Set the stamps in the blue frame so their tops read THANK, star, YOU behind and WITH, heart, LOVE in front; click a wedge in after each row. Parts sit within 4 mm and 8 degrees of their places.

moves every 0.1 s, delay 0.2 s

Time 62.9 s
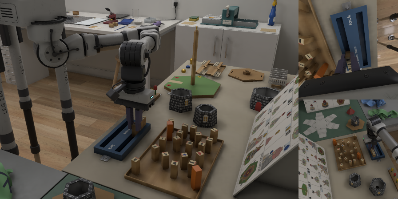C526 R489617438500600501409500543015e497567528

hold
hold
hold
hold
hold
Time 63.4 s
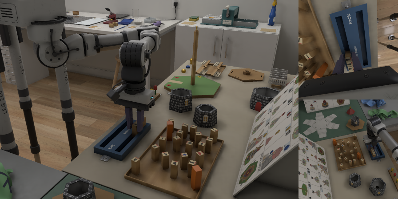C526 R489617438500600501410500543023e497567528

R500492500
R500485500
R500482499500499500500
R502482497500495500500
R506487493500485500500
R511493487500474500500
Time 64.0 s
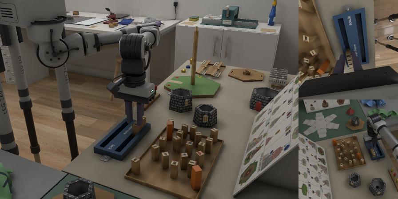C526 R490611438500600501409500541023e497565528

R516497481500462500500
R521499476500452500500e506490477
R522500473500447500500e506491476
R522501473500446500500e506493473
R523500473500446499500
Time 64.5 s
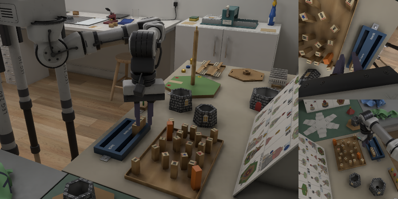C526 R498608428500600501403500477023e499559520

R523500473500446499500
R522500473499446500500
R522500473499446500500
R523500473500446499500
R523500473500446499500
